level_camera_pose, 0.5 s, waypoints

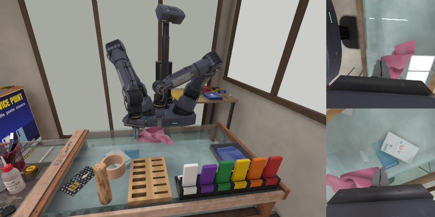R -134 465 681, 0 100 1, -97 0 23, 2. L -13 434 752, 0 100 0, 8 0 -100, 2. Base. Camera 1405, 1 40 92, 100 -2 0
R466616420500600501403500523002 L497608438500600500508500400002 B500500500

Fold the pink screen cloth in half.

R466605421500600500408500538004 L499601437500600500508500400004
